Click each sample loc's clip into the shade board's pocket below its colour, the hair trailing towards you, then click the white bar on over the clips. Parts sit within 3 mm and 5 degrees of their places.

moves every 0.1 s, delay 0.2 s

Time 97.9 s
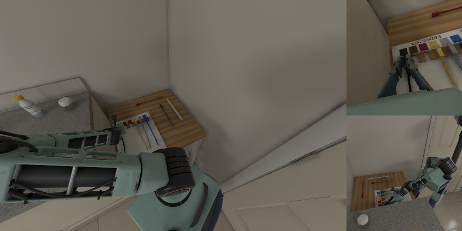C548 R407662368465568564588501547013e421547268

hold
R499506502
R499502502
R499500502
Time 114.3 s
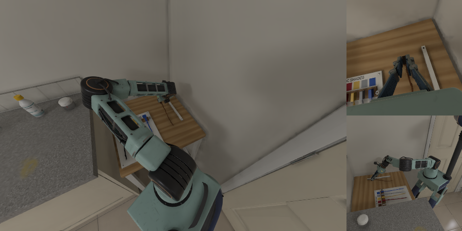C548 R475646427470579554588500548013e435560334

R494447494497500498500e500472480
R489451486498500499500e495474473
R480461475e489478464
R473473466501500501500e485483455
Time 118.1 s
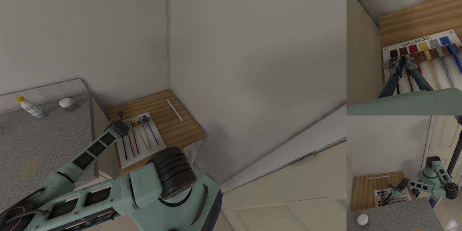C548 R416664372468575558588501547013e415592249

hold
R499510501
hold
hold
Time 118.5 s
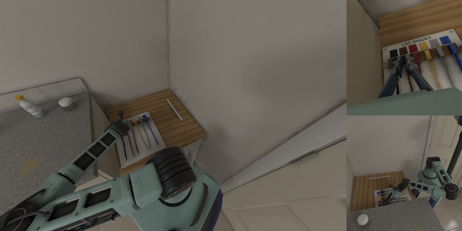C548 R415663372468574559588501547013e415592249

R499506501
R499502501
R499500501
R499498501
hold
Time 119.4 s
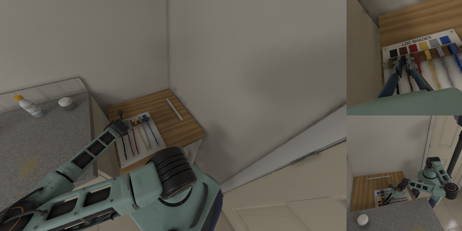C548 R416663372468575558588501547013e415591249

hold
hold
hold
R500500500
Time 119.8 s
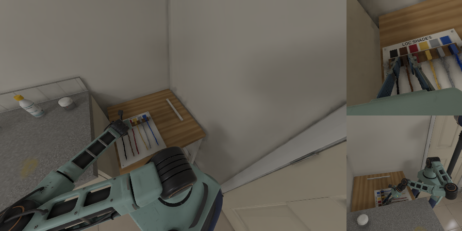C548 R416663372468575558588501547027e415591249

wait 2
R502482498
R506465497499501499500e502473495
R520463501497503498500
R534473507494504496500
R545485512492505494500e493474536
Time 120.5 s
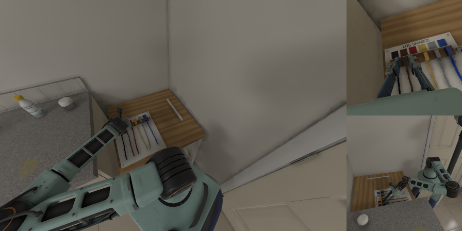C548 R418654371469576557589501546027e416581249

R550494514490506494500e491483543
R552499512489506495500e493485550
R554499510489506496500e497483555
R553499507488505497500e501484558
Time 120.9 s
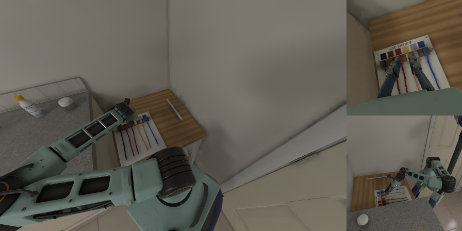C548 R438648376480585549592499539027e413572267

R552499505487504499500e506483563
R552500505489502504500e514481572
R552499509491500508500e523480581
R547500519497498509500e530485579
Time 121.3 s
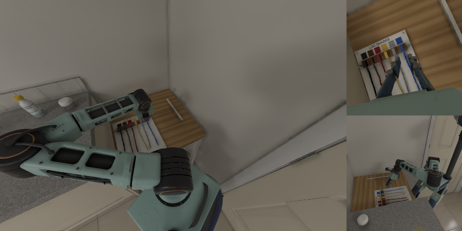C548 R461647379484593534594503533027e416564295

R543501529504496510500e536492576
R542502533510496507500e538499565
R542501534513496504500e535504553
R543500532515497501500e533509545
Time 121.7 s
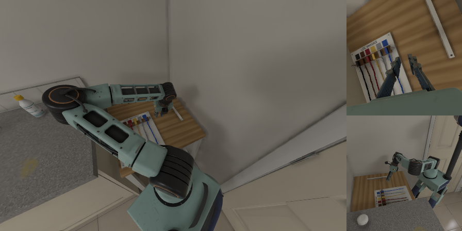C548 R481647389470590533591517537027e430560327

R545501531515497498500e532512540
R544504527514497496500e529514534
R538508524513498496500e526516528
R523512518509499497500
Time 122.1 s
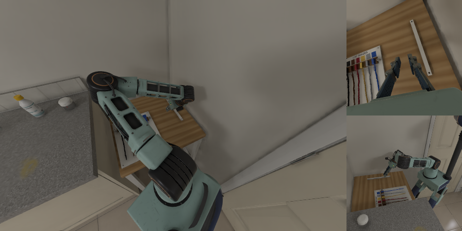C548 R500648402467581549589509545027e445564346

R510515513505500498500
R502511506
hold
hold
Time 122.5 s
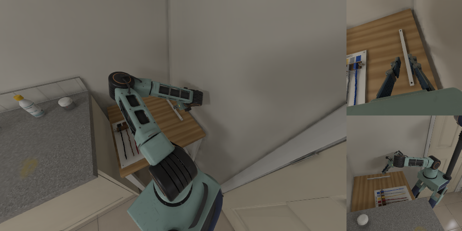C548 R509653410469576557588501548027e450569352

hold
hold
R495509508500500500509
R491518516
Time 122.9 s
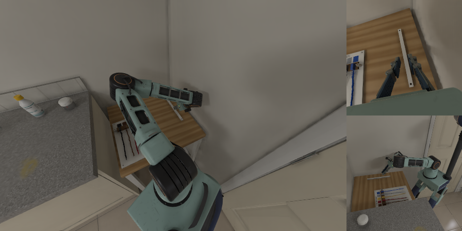C548 R508654410469576557588500547027e450569351

R489524519e495516501
R491523518e495516501
R491519515e498512501
R494514511500501500500e498508500
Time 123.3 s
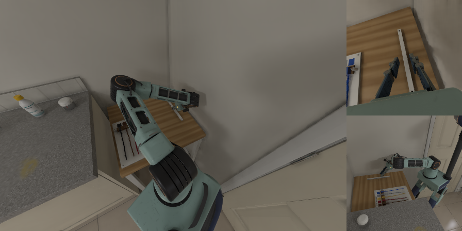C548 R505661416469576557588501547036e449575352

R497507506e499504500
Re499502500
R500500500
hold
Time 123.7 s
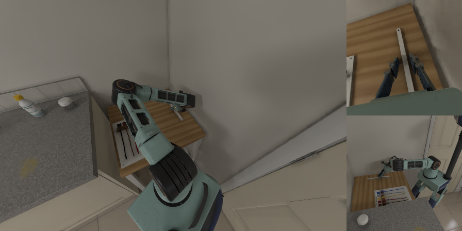C548 R503666420469576557588501547036e449577352

hold
hold
R500500500500500500464
hold
hold
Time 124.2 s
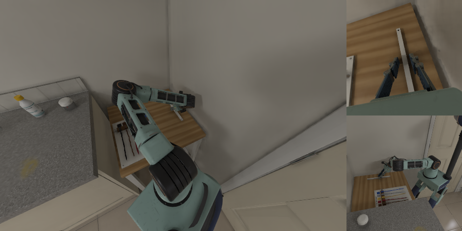C548 R503667420469576557588501547035e448578352

hold
hold
hold
hold
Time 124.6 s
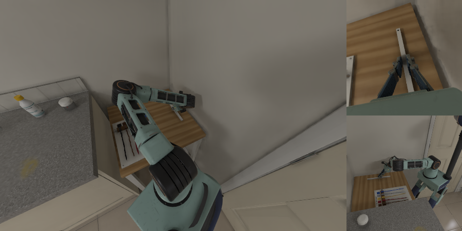C548 R503667420469576557588501547015e449578352

hold
R500483500
R498466499499498500500e496479493
R490456495497494499500e494475489
R481457490496488497500e491476486
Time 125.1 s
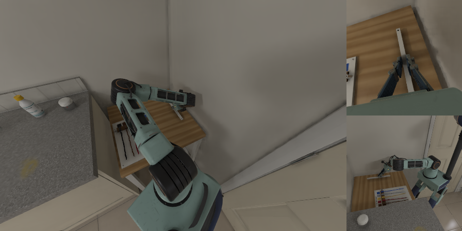C548 R502659420469576557588501547015e448573351

R469468484494480495500e489481485
R458481479492473494500e485490484
R452492477492471493500e482497482
R450496475493470493500e479501480
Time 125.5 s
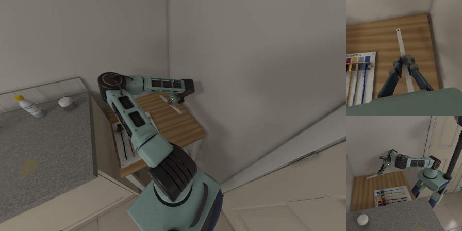C548 R490645413462583540572500569015e442565344

R450498475496469494500e479502479
R451499475498470496500e482501480
R451499474499470499500e485499481
R452499474500470503500e490496485
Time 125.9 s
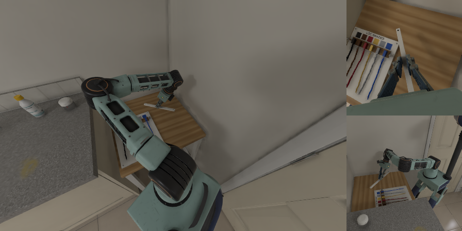C548 R469644402458589516535500594015e433566334

R452500474500470507500e498483489
R453500475499470509500e504479494
R451500474498469511500e508479499
R452503475498471511500e511482503
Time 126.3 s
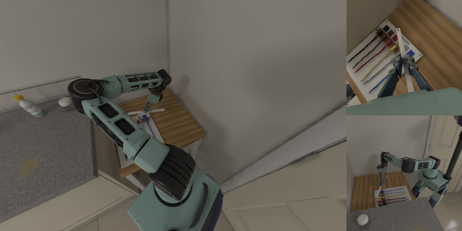C548 R448644391448585495491501600015e431560329

R461513480498476510500e510491508
R471523486497482507500
R484527493498491504500
R495524497
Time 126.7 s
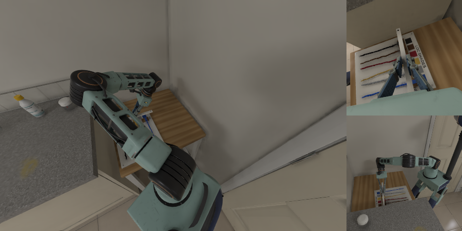C548 R431649382443577471455501589015e434558332

R500514499
R501504500500500500500
hold
hold
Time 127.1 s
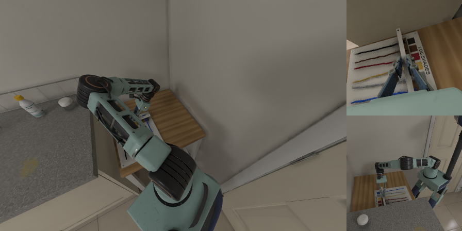C548 R429656381443576469453500588015e434561334

hold
R501504501
R501507502
R501508502500501500500
R500507501
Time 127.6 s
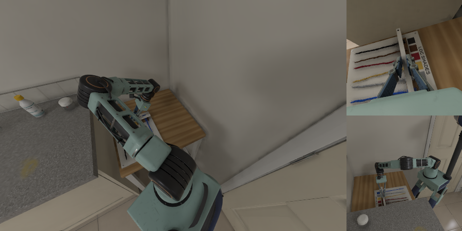C548 R430657382443576469453501588015e434562335

R500508500
R500509500
R500510500
R500513500
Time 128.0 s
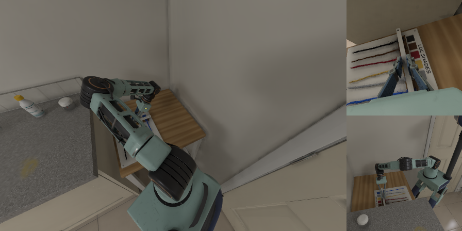C548 R430660382442576469454500589015e434564336

R500514500
hold
hold
R500507500
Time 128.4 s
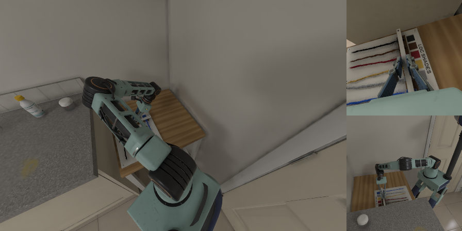C548 R430660383441575469454500589015e435565337

R500503500
R500500500e496502496
R500498501e496502496
Re499499498
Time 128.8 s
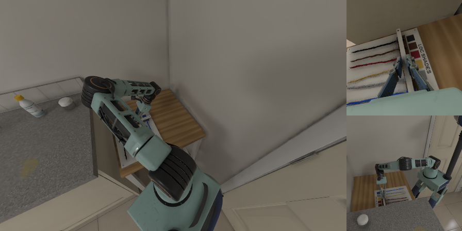C548 R430660382442575469454500589015e434564336

hold
hold
hold
R500499501500500500515
R500501501
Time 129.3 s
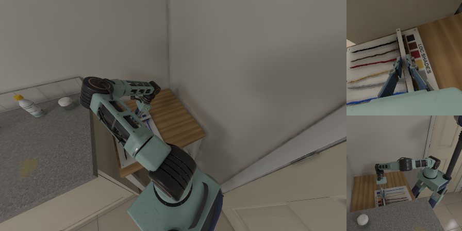C548 R430660382443576469454501589015e434564335

hold
hold
hold
hold
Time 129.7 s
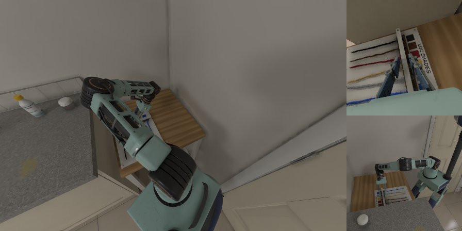C548 R430660382443576469454501589030e434564335

hold
R501483500
R504465502
R511454506e512469497
R519454509e520467503
R523455512e527465506
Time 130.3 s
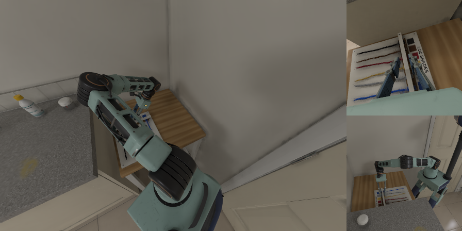C548 R432648383443576470454500589030e437556334

R523460512e528469507
R518469510e522479505
R513478507e516486503
R507488504e510492502
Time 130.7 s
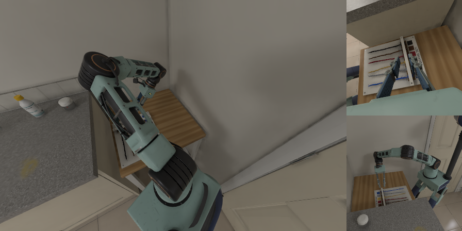C548 R442631388443576470454500589030e447543336

hold
hold
hold
hold
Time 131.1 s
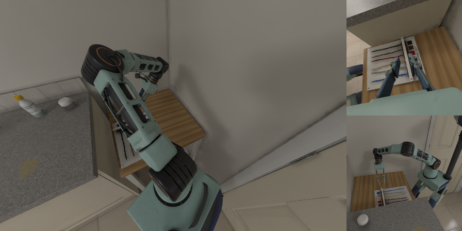C548 R444628389443576470454501589030e450541336

hold
hold
hold
hold
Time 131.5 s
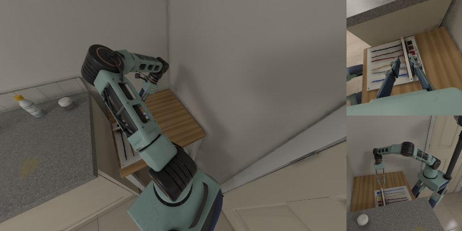C548 R444628389443576469454501589030e450541336

hold
hold
hold
hold
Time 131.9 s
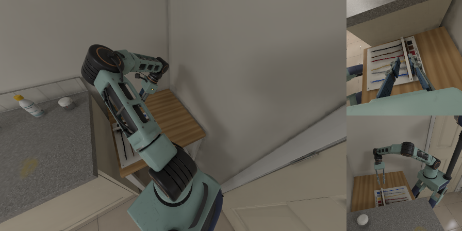C548 R443628389443576469454501589030e450541336

done
